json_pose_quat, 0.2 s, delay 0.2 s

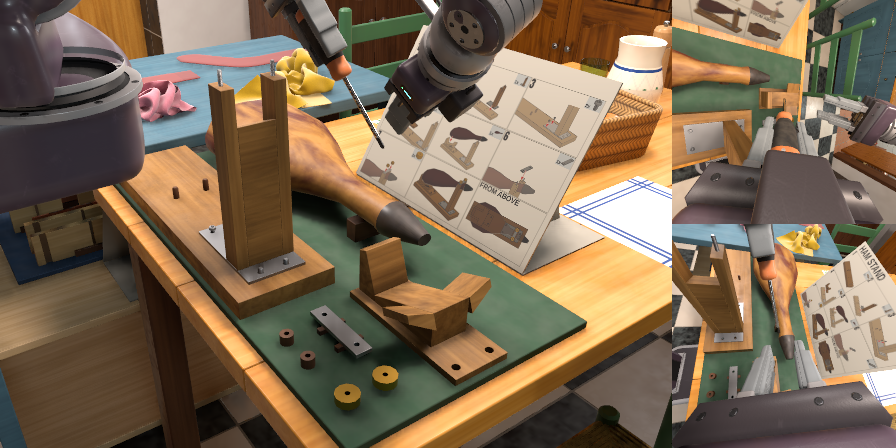R 450 -139 1046, 24 70 -67, 94 -1 33, 30. L 431 4 1089, 23 -54 -81, -14 -84 53, 30. Base. Camera -29 -690 1310, 49 72 -50, 82 -57 -1
{"right": {"position": [0.450, -0.139, 1.046], "rotation": [0.152, -0.603, -0.687, -0.376], "gripper": 0.030}, "left": {"position": [0.431, 0.004, 1.089], "rotation": [0.282, 0.950, -0.033, 0.131], "gripper": 0.030}, "base": [0.000, 0.000, 0.000]}

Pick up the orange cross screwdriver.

{"right": {"rotation": [0.153, -0.603, -0.688, -0.375]}, "left": {"position": [0.420, 0.067, 1.095], "rotation": [0.159, 0.984, 0.026, 0.075], "gripper": 0.000}}
